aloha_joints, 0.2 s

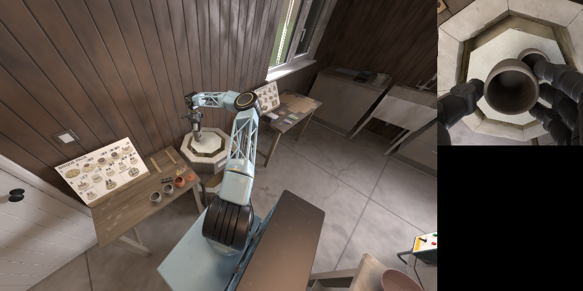R joints 71 73 67 77 114 -73 -136, 702 -483 254, 0 1 -100, 71 -71 -1, 65, tips 0 -43 176, 30 37 178, 0 45 178, -30 37 178. Torso joints 679. Base. Head -52 46. Camera -11 139 1032, 42 -55 -72, -79 -61 0
[1.235, 1.267, 1.170, 1.349, 1.984, -1.266, -2.369, 0.43, 0.000, -0.043, 0.176, 0.030, 0.037, 0.178, 0.000, 0.045, 0.178, -0.030, 0.037, 0.178, 0.679, 0.000, 0.000, 0.000, -0.913, 0.803]

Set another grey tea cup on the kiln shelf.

[1.216, 1.314, 1.157, 1.198, 1.973, -1.297, -2.501, 0.33, 0.000, -0.038, 0.175, 0.030, 0.038, 0.178, 0.000, 0.036, 0.177, -0.030, 0.037, 0.178, 0.679, 0.000, 0.000, 0.000, -0.912, 0.803]
